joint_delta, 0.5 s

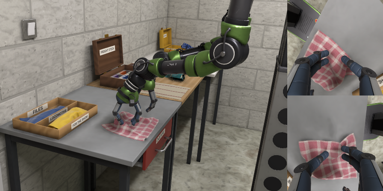R joints -28 1 73 -23 -40 -134, 472 -28 862, -2 10 -99, -100 4 2, 31, tips 0 -25 146, 12 23 146, -12 23 146. L joints -14 -3 79 -32 -51 -118, 472 161 867, -1 -7 -100, 85 53 -4, 30, tips 0 24 145, 12 -24 147, -12 -23 146. Torso joints 845. Base. Camera 12 1216 1381, 33 -89 -33, -93 -37 5

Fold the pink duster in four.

R506532449498520492499t500500500i500500500m500500500 L545521454648641225501t500499499i500500500m500500500 B500500500
